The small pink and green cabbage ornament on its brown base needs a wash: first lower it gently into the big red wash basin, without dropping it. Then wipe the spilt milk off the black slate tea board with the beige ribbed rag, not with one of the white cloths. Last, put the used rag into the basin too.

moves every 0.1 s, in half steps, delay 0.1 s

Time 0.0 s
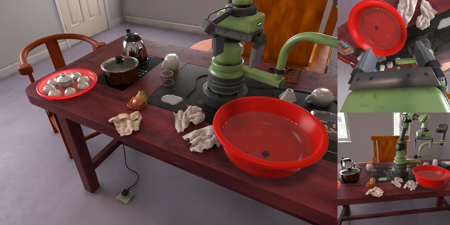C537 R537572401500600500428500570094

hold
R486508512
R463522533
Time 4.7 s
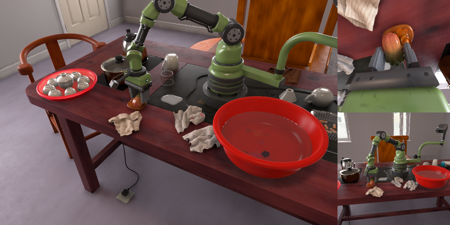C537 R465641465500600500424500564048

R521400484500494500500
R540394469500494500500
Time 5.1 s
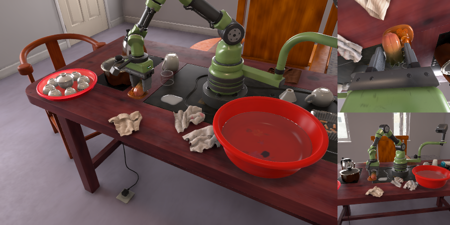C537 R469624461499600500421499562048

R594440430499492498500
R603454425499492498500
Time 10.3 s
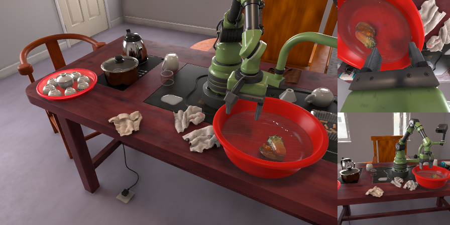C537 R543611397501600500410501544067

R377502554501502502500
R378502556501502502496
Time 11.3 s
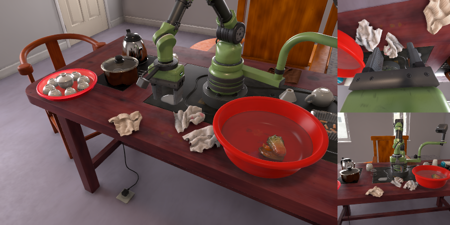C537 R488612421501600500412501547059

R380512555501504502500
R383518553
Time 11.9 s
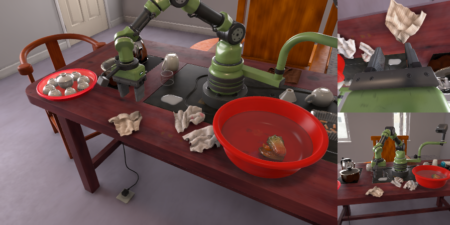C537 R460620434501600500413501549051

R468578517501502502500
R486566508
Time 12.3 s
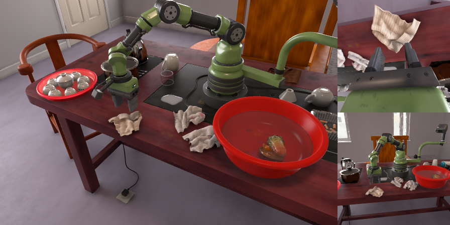C537 R456632436501600500413500549051

hold
hold
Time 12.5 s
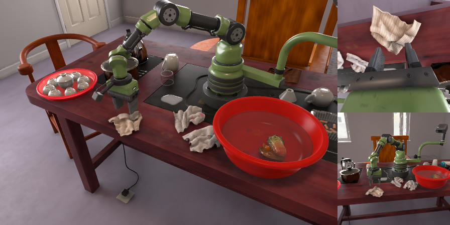C537 R456632436500600500413500549051

hold
R502522499
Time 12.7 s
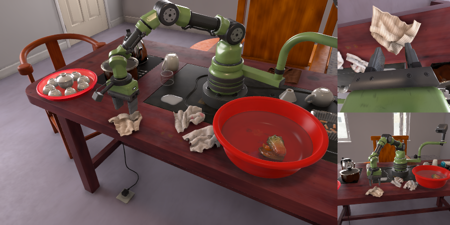C537 R456632436500600500413500549051

R502544499498502501500
R502560499
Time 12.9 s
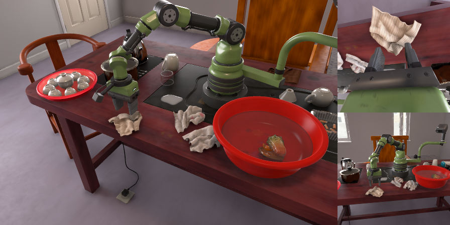C537 R456634436500600500413500549051

R500560500
R500548500
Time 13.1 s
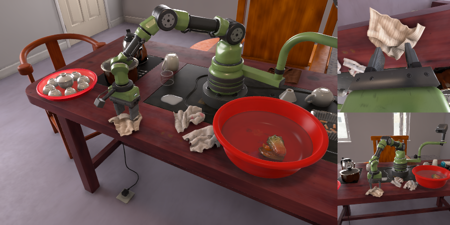C537 R456640436500600499413500550051

R500536500
R500526500
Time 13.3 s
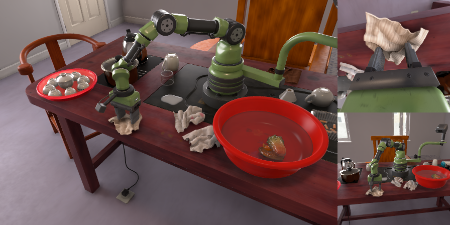C537 R456644436500600499413500550051

R500520500500500500497
R500512500500500500509
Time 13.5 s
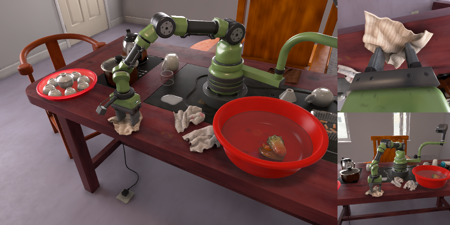C537 R456646436500600499413500550050

R500508500
R500504500
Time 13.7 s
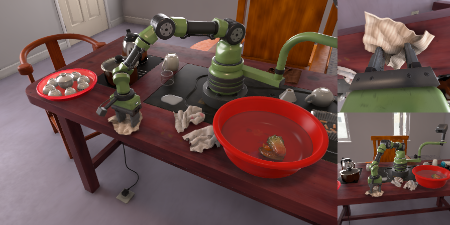C537 R456647436500600499413500550050

hold
hold
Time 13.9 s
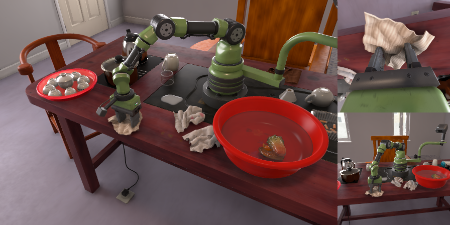C537 R456647436500600499413500550050

R500502500501500502490
R500502500501500502490
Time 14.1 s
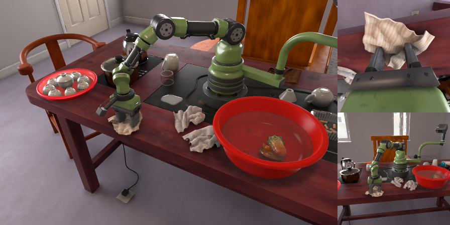C537 R456647436500600499413500550050

R500502500500500500490
hold
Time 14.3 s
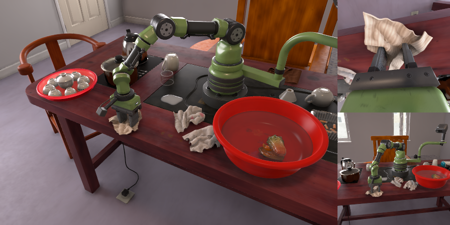C537 R456647436499600499414500550040

hold
hold
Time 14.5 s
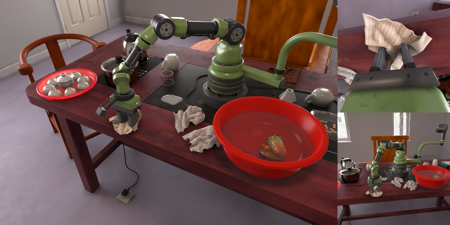C537 R456647436500600499413500550036

R501502502502500499490
hold
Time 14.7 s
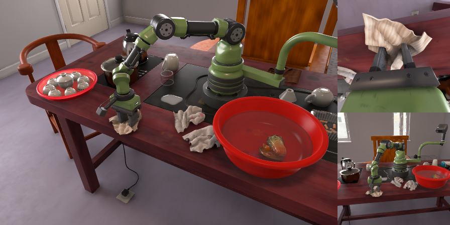C537 R456647436500600499413500550027

hold
hold
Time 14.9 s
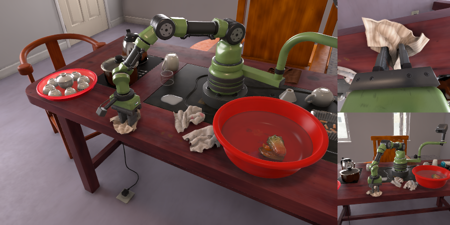C537 R456647436500600500413500550026

R500502500501500502490
R500502500501500502490
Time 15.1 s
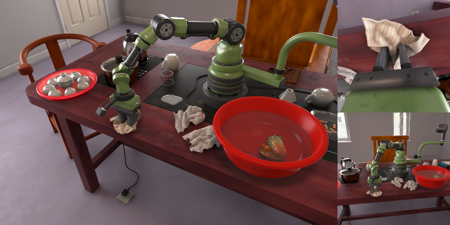C537 R456647436500600500414500550016

R500502500500500500497
hold
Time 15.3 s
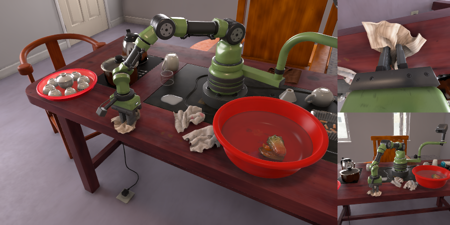C537 R456647436500600500414500550013

hold
hold
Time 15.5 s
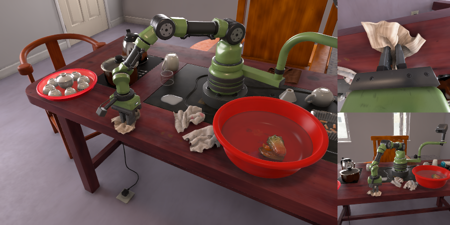C537 R456647436500600500414500550013

R500502500500500500493
R500502500500500500493
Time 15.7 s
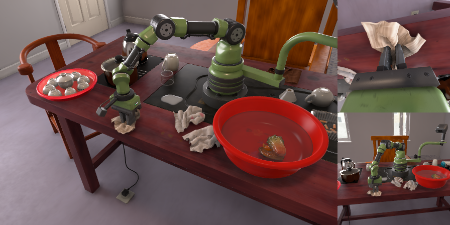C537 R456647436500600500414500550005

hold
hold
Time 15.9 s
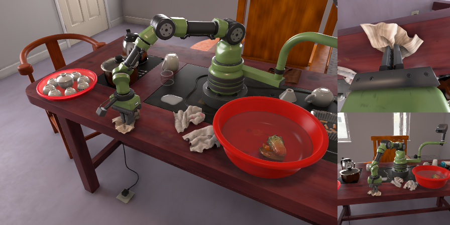C537 R456647436500600500414500550005

hold
R500504500500500500490
